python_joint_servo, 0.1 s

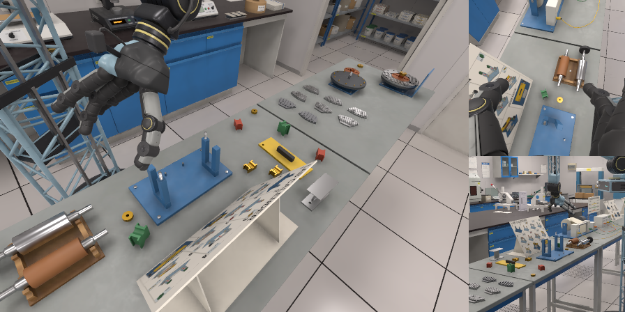R joints -6 51 -23 130 -75 27 -93, 447 -299 331, -20 -66 -72, -94 35 -6, 132, tips 0 -79 176, 30 124 157, 0 76 178, -30 124 157. Torso joints 886. Camera 700 -562 626, -8 70 -71, 97 20 9
arm.servo_j([-0.108, 0.886, -0.396, 2.276, -1.316, 0.469, -1.619])
arm.gripper.move(0.132)
arm.move_thumb(0.000, -0.079, 0.176)
arm.move_index(0.030, 0.124, 0.157)
arm.move_middle(0.000, 0.076, 0.178)
arm.move_ring(-0.030, 0.124, 0.157)
torso.move(0.886)

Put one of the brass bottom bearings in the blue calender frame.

arm.servo_j([-0.017, 0.876, -0.315, 2.212, -1.051, 0.469, -1.545])
arm.gripper.move(0.117)
arm.move_thumb(0.000, -0.072, 0.176)
arm.move_middle(0.000, 0.066, 0.178)
